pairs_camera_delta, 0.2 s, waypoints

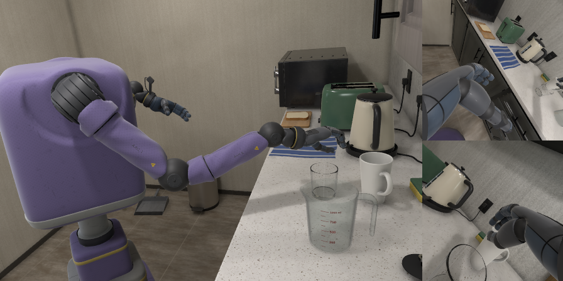R 353 29 1000, 66 66 35, 73 -67 -13, 17, tips 19 43 102, 26 75 107, 7 75 107. L -129 -97 1300, 57 60 -56, -65 -8 -75, 83, tips 17 11 104, 26 -92 107, 7 -92 107. Camera 1477, -10 -93 -35

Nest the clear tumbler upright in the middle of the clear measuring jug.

R: position x=+3 y=+12 z=+6 rotation rx=-0.4 ry=-2.0 rz=+4.0 grip=+1 thumb thumb_x=+0 thumb_y=+1 thumb_z=+0 index index_x=+0 index_y=+0 index_z=+0 middle middle_x=+0 middle_y=+0 middle_z=+0 | L: position x=+0 y=+0 z=+0 rotation rx=+0.0 ry=+0.0 rz=-0.1
